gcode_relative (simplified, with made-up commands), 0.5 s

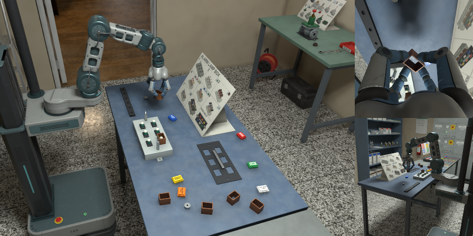R 569 -69 143, 1 1 -100, 62 -79 0, 40, tips 0 -29 157, 25 0 155, 0 30 158, -25 0 155. Base. Camera 190 -1453 1045, 27 75 -60, 95 -31 3

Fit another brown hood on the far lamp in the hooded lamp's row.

G91 G1 X-45.1 Y-99.5 Z-15.9 A0.1 B0.4 C-32.0 S24.5
